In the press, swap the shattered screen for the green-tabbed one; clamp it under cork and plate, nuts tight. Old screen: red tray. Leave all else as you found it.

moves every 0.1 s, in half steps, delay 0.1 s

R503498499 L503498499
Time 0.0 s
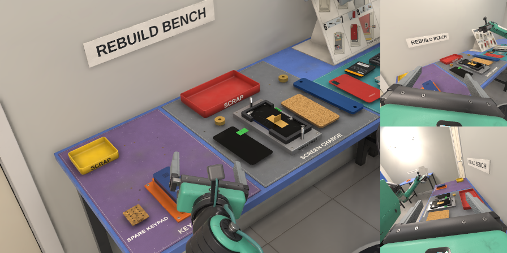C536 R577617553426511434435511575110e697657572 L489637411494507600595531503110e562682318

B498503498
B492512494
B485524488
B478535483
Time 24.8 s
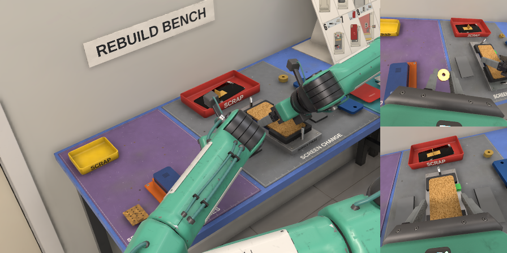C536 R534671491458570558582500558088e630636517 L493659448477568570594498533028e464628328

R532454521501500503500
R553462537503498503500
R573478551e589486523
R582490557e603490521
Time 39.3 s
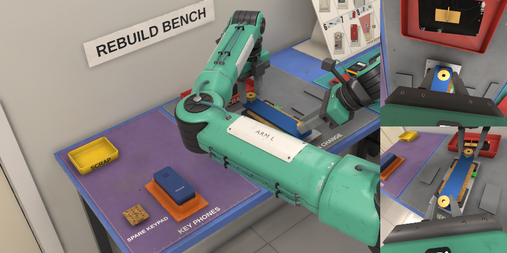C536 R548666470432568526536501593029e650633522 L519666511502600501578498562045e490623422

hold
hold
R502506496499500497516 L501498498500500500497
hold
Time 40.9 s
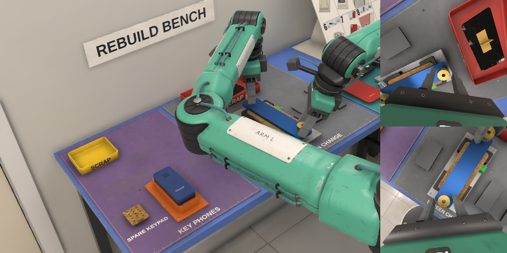C536 R549667470467594509520497598045e640621521 L519667511502600501489499599042e491623422

R503498497492488464500 L503498499498402499500
R503498497492488464500 L501498498500438500500
R503498499493490466500
R501498498496494480500
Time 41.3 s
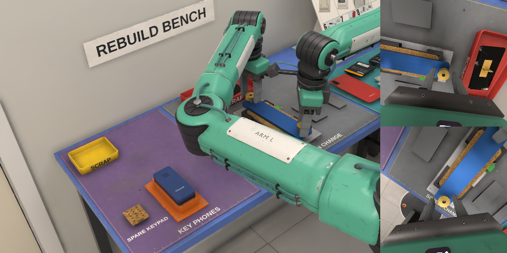C536 R549667470494600502510499599045e632618518 L519667511502600501437500578042e491624422

L501498498500500500500
hold
R503498499500500500500
hold
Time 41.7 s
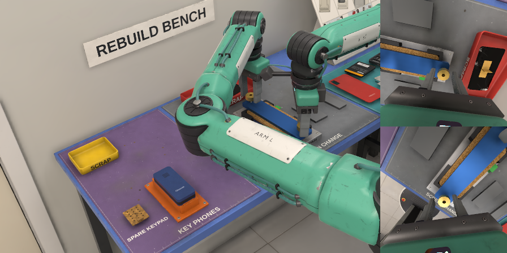C536 R549667470499600500508500600045e629617517 L519667511502600501437500578042e491624422

R501498498500500500460 L501498498500502500460
R501498498500504500460 L501498498500504500460
R501498498500514500460 L502498496500512500460
R499500497500548500490 L501498498502550501500
R499500497500586500490 L501498498502590501500e504494506
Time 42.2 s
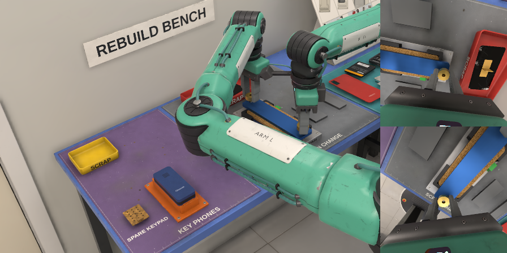C536 R549667470499600500511500599027e629617517 L520667511502600501439501579027e491624422

R499500497499606502490e502494501 L501498498502608501500
R499500497499612502500 L501498498502612501500
R499500497500612500500 L501498498502612501500
R499500497499610502500 L501498498503610499500
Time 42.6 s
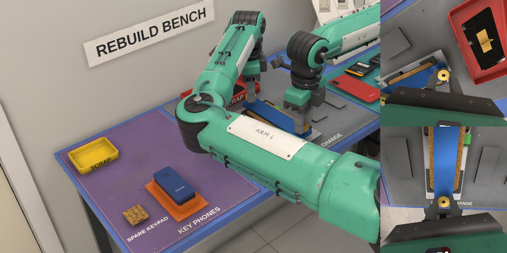C536 R549667470500600500574500567027e629615517 L520667511502600500509500600027e491623423

R499500497499610502500 L501498498503610499500
R499500497499612502500e501494498 L501498498504612500500
R499500497499610502500 L501498498503612499500e500498500
R499498497499602502500 L501498498503604499500
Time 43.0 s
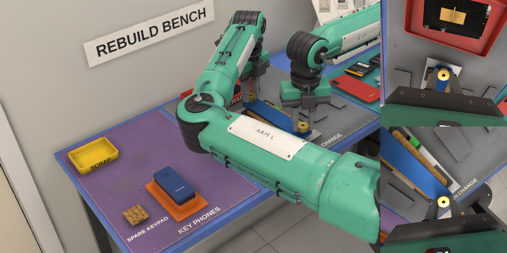C536 R549667470500600500600500492027e629614517 L520667511501600500579499561027e491623423

R499498497499566502500 L501498498503566499500
L501498498501526498500
hold
hold
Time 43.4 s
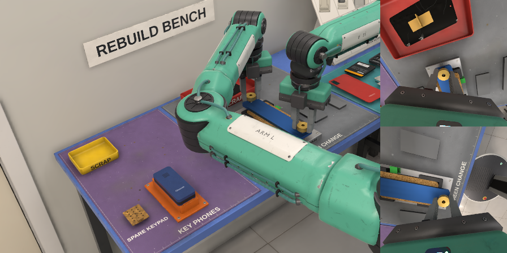C536 R549667470500600500584500445027e629613517 L520667511501600500599499515027e491622422

R499498497499494502515 L501498498501492498515
R501498498499480502500 L501498498501480498500
R501500498500444500500 L501498498501444498500e500498500
R501500498502408501500 L501498498500408500500
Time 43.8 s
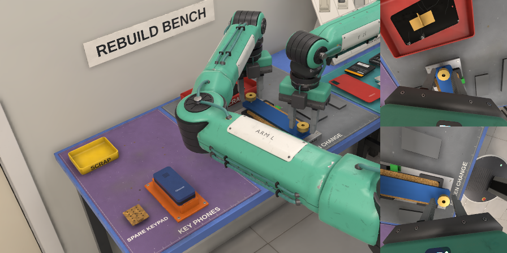C536 R549667470500600500587500451042e629613517 L519667511502600501598498522042e491623422

R501498498502390501500 L501498498500390500500
R501498498500386500500 L503498499498388499500
R501498498500386500500 L501498498498386499500e505504504
R501498498500388500500 L501498498500386500500
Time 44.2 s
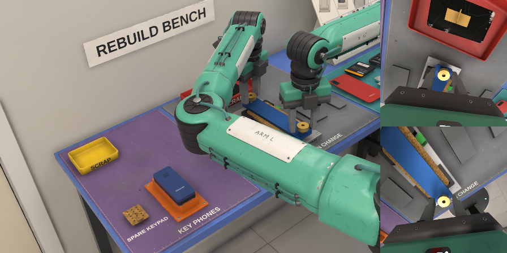C536 R549668470499600500597500523042e629615517 L519667511502600501557498582042e491623422

R503498499502388501500 L501498498500386500500
R503500499502386501500 L502500496498388499500e503504503
R501498498501386498500 L501498498498388499500
R501498498501386498500 L501496498498386499500
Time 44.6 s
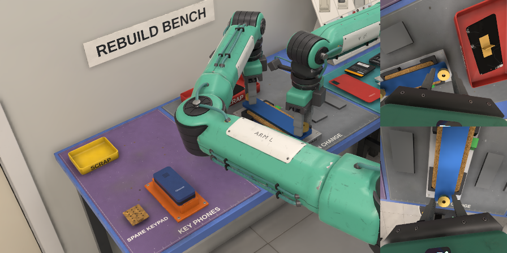C536 R549668470499600500549500587042e629616517 L519667511502600501478499597042e491624422

R499496497500388500500 L503496499498388499500e504502502
R501500498500386500500 L503498499497386501500
R503500499500386500500 L501498498497386501500
R503500499500386500500 L501498498500386500500
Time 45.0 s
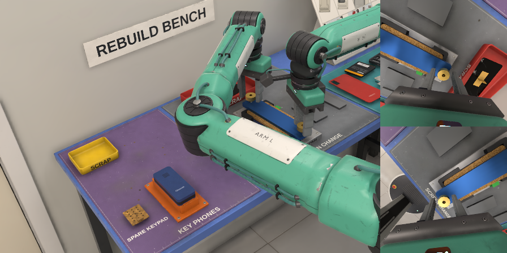C536 R549667470500600500468500595042e628617517 L519667511502600501413501549042e491624423

R501498498500388500500 L501500498500388500500e502508501
R501498498500386500500 L501498498498386499500
R501498498502386501500 L501498498498386499500
R501498498502386501500 L501498498500386500500e503504503
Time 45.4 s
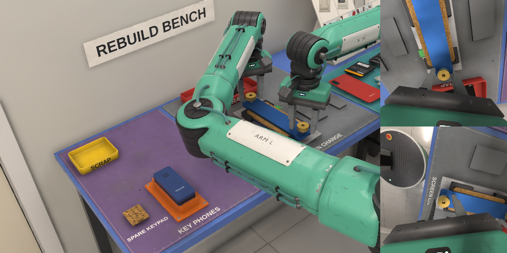C536 R549668470500600500413500549042e628619517 L519667511502600501402502478042e491626423

R501498498501388498500 L501498498500388500500
R501498498501388498500 L501496498498388499500
R501498498500386500500 L501500498498386499500e505504504
R501498498500386500500 L501498498500386500500
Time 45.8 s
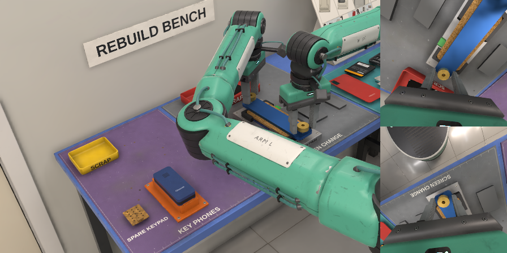C536 R549668470500600500409500458042e628619517 L519667511502600501460502408042e491627423

R501498498500388500500 L501496498500388500500
R501500498500388500500 L501498498498388499500
R502500501502386501500 L501500498498386499500
R502498501503394499500 L503500499500394500500e505508504
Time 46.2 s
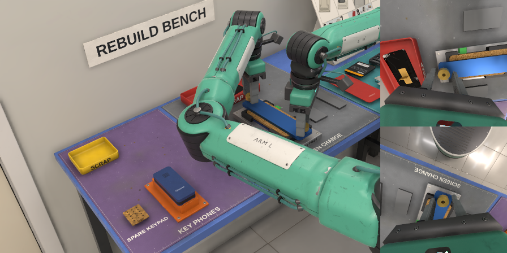C536 R549667470499600500470500405042e628620517 L519666511502600501542500409042e492629423

R501498498501432498500 L503498499500432500500
L502496496
R501500498500496500500
R501498498 L501498498
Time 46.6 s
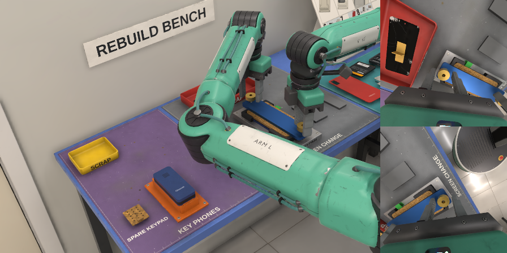C536 R549668470500600500521500402042e628620517 L519667511502600501581499441042e492630423

R501498498500502500460 L501498498500500500460
R501498498500508500460 L501498498500504500460
R501498498500520500464 L501498498500514500461
R502498496500556500500 L501498498500550500500
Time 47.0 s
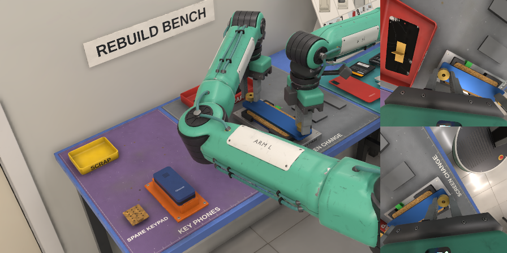C536 R549668470500600500519500402027e628620517 L519667511502600501580499440027e492630423

R502498496500592500500e502494501 L501498498502590501500e501492503
R502498496500610500500 L501498498502610501500
R502498496500614500500 L501498498502612501500
R502498496499614502500 L501498498502612501500e501490503
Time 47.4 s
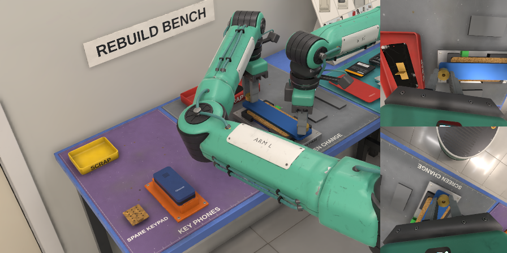C536 R549668470500600500462500407027e628619517 L519667511502600501537500407027e492628423

R502498496499614502500 L501498498502612501500
R502498496500614500500 L501498498503612499500
R502498496500614500500 L501498498503614499500
R500498496499614502500 L501498498504614500500e498492499
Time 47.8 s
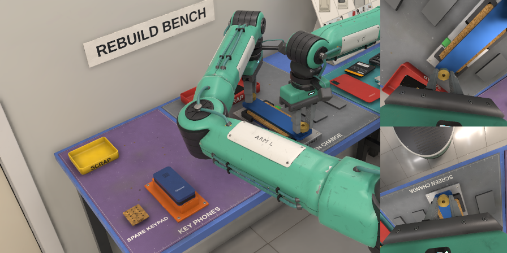C536 R549668470500600500406500466027e628619517 L519667511502600500456501410027e491627423

R500498496499614502500 L501498498503612499500
R500498496499614502500 L501498498503612499500
R500498496499614502500 L501498498503614499500
R500498496499614502500e498490499 L501498498503612499500e498494499
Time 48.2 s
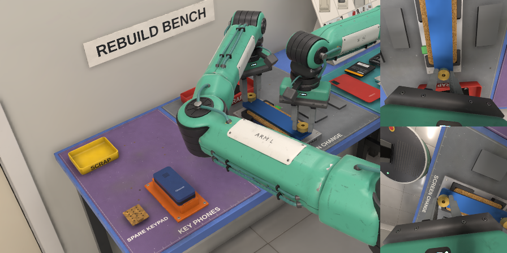C536 R549668470500600500412500547027e629619517 L519667511501600500404501472027e491625423

R500498496499614502500 L501498498503612499500
R499498497499614502500 L501498498503612499500
R499498497501614503500 L501498498501614498500
R499498497501614503500 L501500498501612498500e502498501
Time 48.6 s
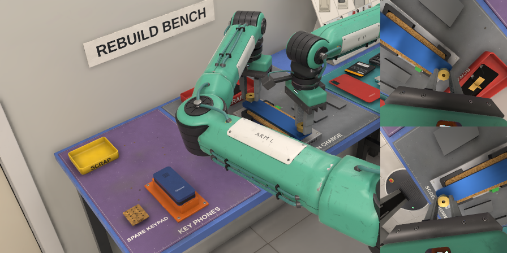C536 R550668470500600500477500597027e629617517 L520667511501600501415501552027e491624422

R499498497499614502500 L501500498503612499500
R499498497500612500500 L501500498503612499500
R499498497500612500500 L501498498502614501500e503496503
R499498497499614502500 L501498498502614501500
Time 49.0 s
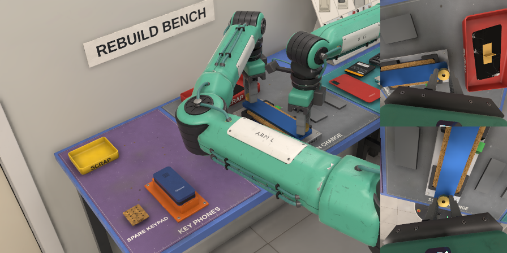C536 R550668470500600500556500583027e629616517 L520667511502600501481500598027e491624422

R498498499501614503500 L501500498503612499500
R498498499500614500500 L501500498503612499500e500498500
R500498500499614502500 L501500498503614499500
R500498500501614503500 L501500498503614499500
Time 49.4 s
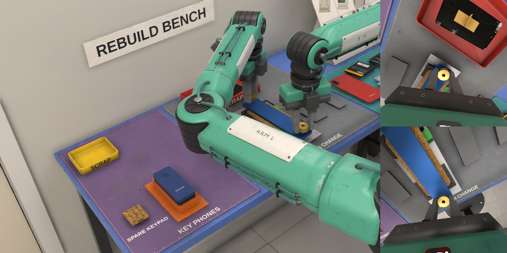C536 R549668470500600500599500514027e628615517 L520667511501600500560499580027e491623423

R500498500500606500500 L501500498503606499500
R501498498500568500500 L501498498503566499500
hold
L501498498501504498500
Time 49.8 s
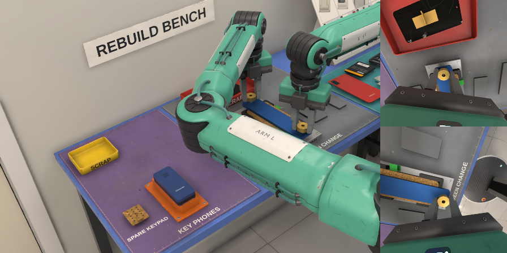C536 R549668470500600500584500446027e629615517 L520667511501600500597499523027e491623423

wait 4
R503498499
hold
hold
R503498499500494500515 L501498498501496498515
R503498499500482500500 L501498498501486498500e500496500
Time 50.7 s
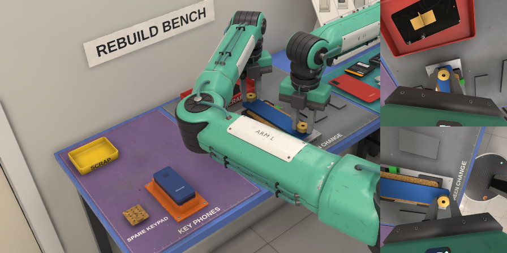C536 R549668470500600500584500445027e629615517 L520667511501600500598499521027e491623423

R503498499502444501500 L501498498501452498500
R503500499502408501500 L503498499500416500500
R501500498500392500500 L503500497498400499500
R501498498500386500500 L501498498498396499500e502502501
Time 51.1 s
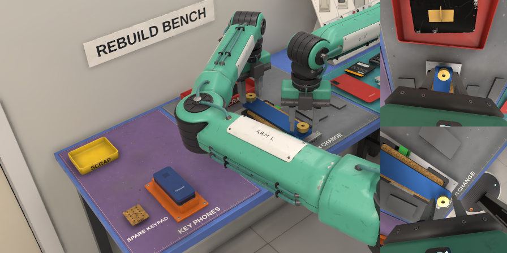C536 R550668470499600500600501491042e629615517 L520667511502600501580498561042e491623422

R501498498500386500500e500500500 L501498498500394500500
R501498498502386501500 L501496498500394500500
R500496500502388501500 L501496498498396499500
R501500498501386498500 L501500498498394499500
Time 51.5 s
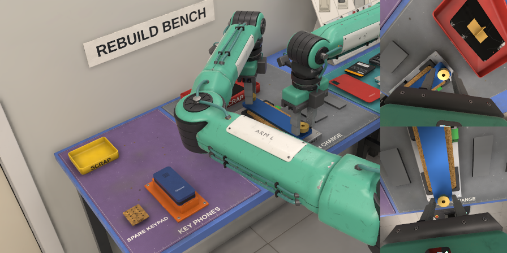C536 R550668470499600500574501568042e629615517 L519667511502600501515498599042e490622422

R500498500501386498500 L503500499497394501500
R501498498500388500500 L501498498497394501500
R501498498500388500500 L501498498500394500500e504502506
R501498498500386500500 L501498498500394500500
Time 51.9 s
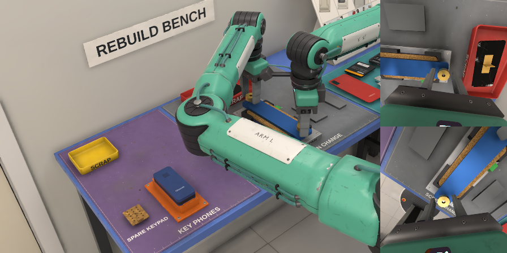C536 R549668470500600500499500600042e629617517 L519667511502600501440501580042e491624423

R501500498500386500500 L501498498500394500500
R503500499500386500500 L503498499498396499500
R503498499500386500500 L503498499498394499500e505504504
R501498498500388500500 L501498498498394499500
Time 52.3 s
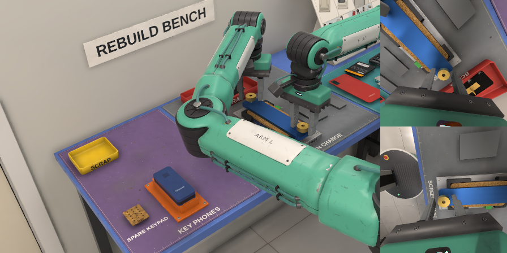C536 R549668470500600500425500566042e629618517 L520667511502600501401502516042e491625423

R501498498502388501500 L499496497500394500500
R501498498502386501500 L502498496500394500500e504504506
R501498498500386500500 L502498496498394499500
R501498498501386498500 L501498498498394499500
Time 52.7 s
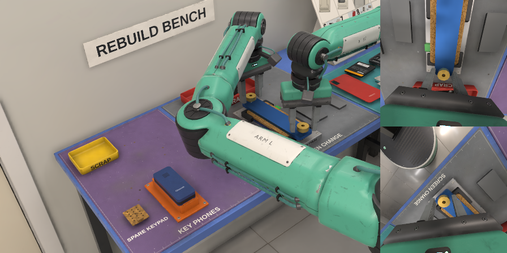C536 R549668470499600500400499499042e629619517 L519667511502600501414502449042e491626422

R501500498501386498500 L501500498498396499500
R501498498500388500500 L501498498500396500500e503504503
R501498498500388500500 L501498498499394502500
R501498498500388500500 L501496498499402502500
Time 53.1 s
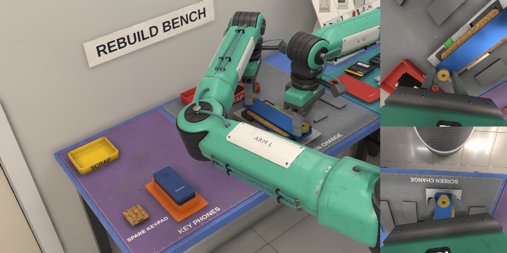C536 R549668470499600500442500419042e629620517 L519667511502600501484501401042e491627423

R501500498500386500500e502500501 L503498499500438500500
R501500498502394501500
R501498498502434501500
R501498498500476500500 L501498498500500500500
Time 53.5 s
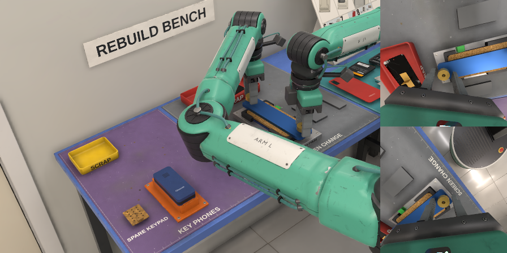C536 R549668470499600500515500401042e629620517 L520667511502600501521501402042e492628423

hold
hold
R501498498500506500460 L501498498500504500460
R501498498500518500460 L501498498500514500460
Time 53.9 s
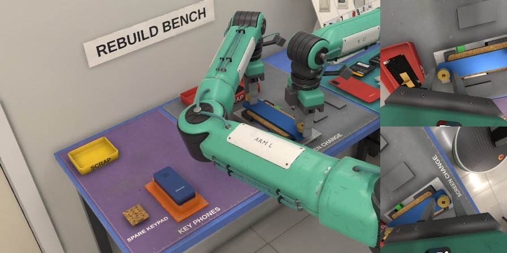C536 R549668470499600500519500402041e629620517 L519667511502600501521501402042e492628423

R501498498500556500468 L501498498500550500461e503494503
R502498496500592500500 L501498498502588501500
R502498496500610500500 L501498498502606501500
R501498498500612500500 L501498498502610501500e501492503
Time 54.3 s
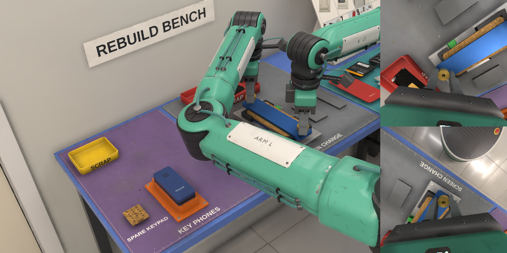C536 R549668470499600500472500404027e629620517 L519667511501600501476501403027e491627423

R501498498500614500500 L501498498503610499500
R501498498500614500500 L501498498503610499500
R501498498500614500500 L501498498503610499500
R503498499499612502500 L501498498503610499500e501494503
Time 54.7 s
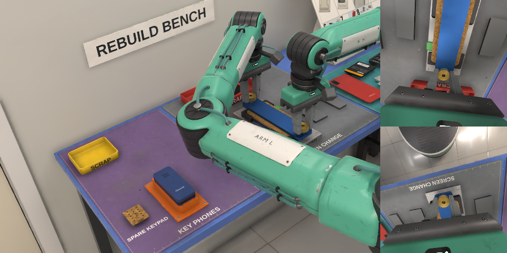C536 R549668470500600500410500457027e628619517 L519667511501600501413502451027e491626423

R503498499499612502500 L501498498503610499500
R503498499500614500500e502494501 L501498498502610501500
R503498499500614500500 L501498498500610500500
R503498499499614502500 L501498498500612500500
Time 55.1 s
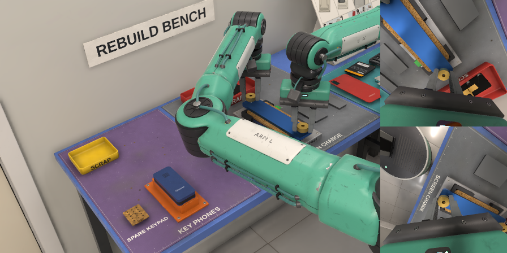C536 R549668470500600500408500538027e628619517 L519667511502600501404501529027e491625422

R503498499499614502500 L501498498502612501500e500494500
R503498499500612500500e502498501 L501498498502610501500
R503498497500614500500 L501498498503610499500
R503498497500614500500 L501498498503610499500
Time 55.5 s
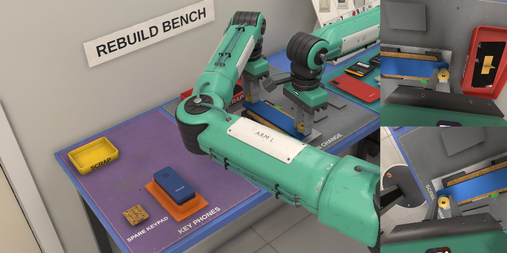C536 R549668470500600500466500594027e629618517 L519667511502600500456500590027e491624422

R503498497500614500500 L501498498502610501500
R503498497499612502500 L501498498502610501500e503496503
R503498497499614502500 L501498498503610499500
R503498497500614500500e502494501 L501498498503610499500
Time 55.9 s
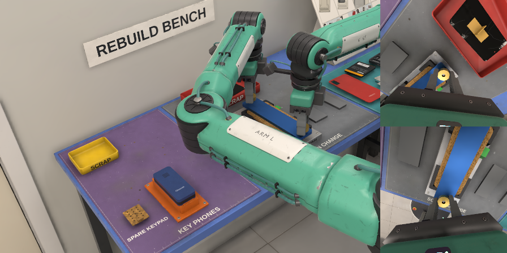C536 R549668470499600500547500588027e629617517 L519667511502600500535499594027e491623423

R503498497498614499500 L501498498503612499500
R503498497499614502500 L501498498503610499500
R503498497499612502500 L501498498503610499500e500496500
R503498497497614501500 L501498498503604499500
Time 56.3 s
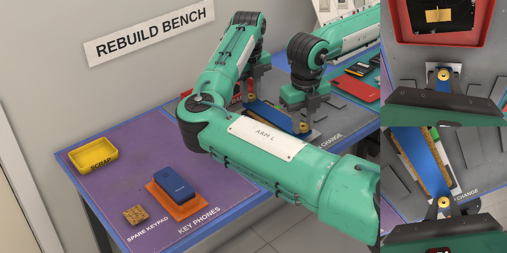C536 R549668470499600501597501524027e629616517 L520667511501600500592499539027e491623423

R502498496497614501500 L501498498503566499500
R502498496500606500500
R502498496500566500500 L501498498501504498500
R502498496500524500500
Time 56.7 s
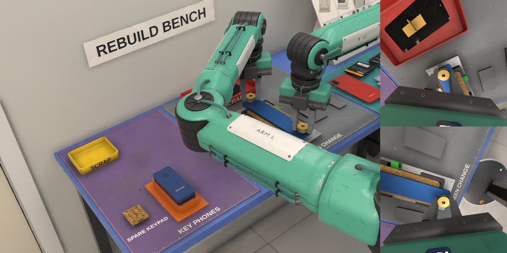C536 R549668470500600501586501449027e629615517 L520667511501600500600499501027e491622422

R502498496500504500500
hold
R502498496500498500515 L501498498501498498515
R502498496500492500500 L501498498501492498500
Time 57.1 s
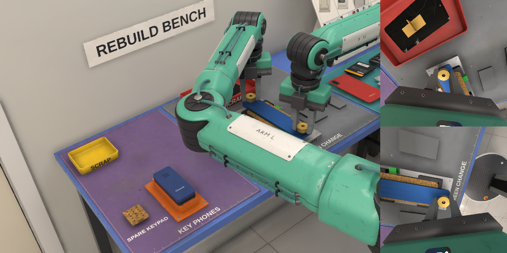C536 R549668470500600501583501445030e629615517 L520667511501600500600499501027e491622422

R501498498500480500500 L501498498501482498500
R500498500500444500500 L503500499500446500500
R500498500500408500500e502500501 L503500497500408500500e503502503
R503498499500392500500 L503498497500390500500
